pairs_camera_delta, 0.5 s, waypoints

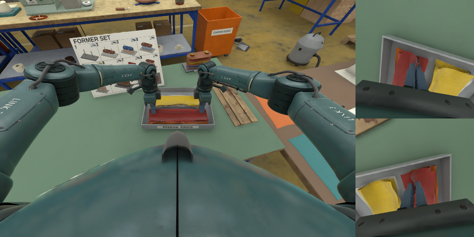R 121 -46 690, 1 72 69, 4 69 -72, 7. L -122 -41 686, 1 72 69, -3 -69 72, 2. Base. Head 0 55. Camera 1421, 0 -57 -82

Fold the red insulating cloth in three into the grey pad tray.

R: position x=+0 y=-1 z=+9 rotation rx=+0.1 ry=+0.1 rz=+0.0 grip=-1 | L: position x=+0 y=+1 z=+8 grip=+1 | base forward=+0 left=+0 turn_left=+0.0 | head pan=+0.1 tilt=+0.0
